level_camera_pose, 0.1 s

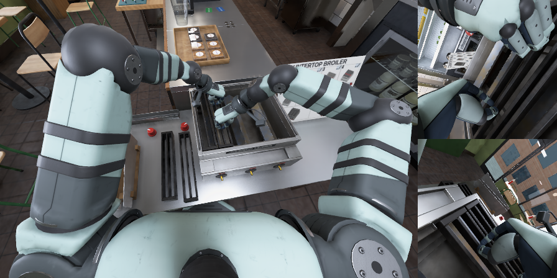R 51 466 318, -4 100 8, -98 -2 -18, 0, tips 13 32 103, 14 44 104, 6 36 55, -8 34 49. L 30 463 446, -5 98 19, -98 -2 -18, 0, tips 13 -31 104, 14 -47 104, 6 -37 55, -8 -35 49. Base. Head 0 60. Camera 1387, 0 87 49, 100 0 0
R513617330496600508402498482000t500500500i500500500m500500500r500500500 L508616362495598519402498482000t500500500i500500500m500500500r500500500 B500500500 E500500

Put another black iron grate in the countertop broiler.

R507611325496600509402498482000t500498500i499503500m500500501r500500502 L502610358495598519402499482000t500502500i499498500m500501503r500501504
